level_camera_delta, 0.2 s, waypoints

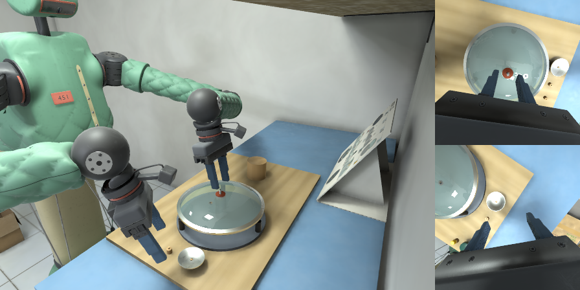R -126 372 402, 33 94 7, 20 0 -98, 78. L -2 370 616, 17 98 -12, -59 1 -80, 38. Base. Camera 1325, -1 39 92, 100 3 0

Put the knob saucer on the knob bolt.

R523523528500500500500 L502459514499499500500 B500500500
